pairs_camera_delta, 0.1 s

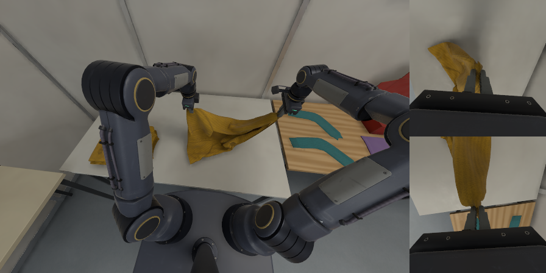R 367 -111 665, 2 42 91, 10 -90 41, 5. L -69 -141 718, 2 41 91, 11 -91 41, 8. Base. Head 6 56. Camera 796, 0 -56 -83

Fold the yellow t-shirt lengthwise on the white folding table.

R: position x=-3 y=-15 z=-14 rotation rx=+4.3 ry=+0.1 rz=-0.1 grip=-5 | L: position x=-21 y=-21 z=-23 rotation rx=+3.7 ry=+0.4 rz=-0.3 grip=-3
